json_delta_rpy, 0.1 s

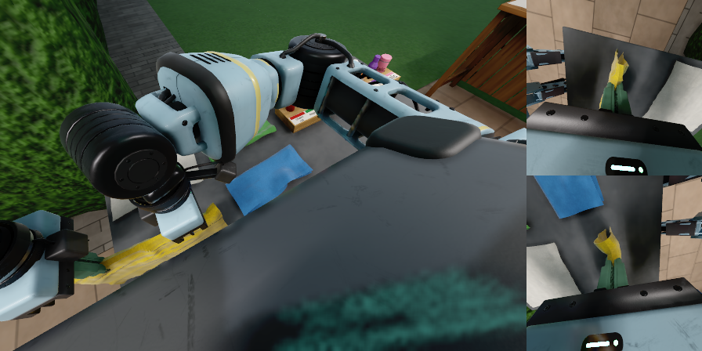R 319 28 942, -5 1 -100, -100 0 5, 2. L 329 202 943, -5 0 -100, 100 -2 -5, 2. Base. Head -31 61. Camera 173 -34 1284, 42 -25 -87, -52 -85 0

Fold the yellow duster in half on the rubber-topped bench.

{"right": {"position": {"x": 5.2, "y": 0.4, "z": -5.5}, "rotation": {"roll": -0.1, "pitch": 2.1, "yaw": 0.0}, "grip": 0.04}, "left": {"position": {"x": 5.5, "y": 0.2, "z": -5.9}, "rotation": {"roll": 0.1, "pitch": 2.3, "yaw": 0.0}, "grip": 0.00}}
